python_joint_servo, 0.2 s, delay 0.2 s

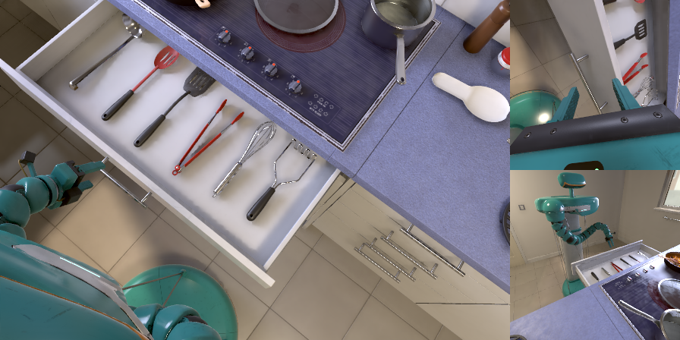R joints -67 14 -30 20 -96 -37 -24, 267 350 113, 66 -2 -75, 74 -14 65, 62. Torso joints 588. Camera 248 -109 1054, 29 15 -94, 61 -79 6
arm.servo_j([-1.175, 0.244, -0.524, 0.341, -1.683, -0.646, -0.411])
arm.gripper.move(0.062)
torso.move(0.588)

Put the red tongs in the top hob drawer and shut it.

arm.servo_j([-1.209, 0.201, -0.459, 0.308, -1.720, -0.578, -0.347])
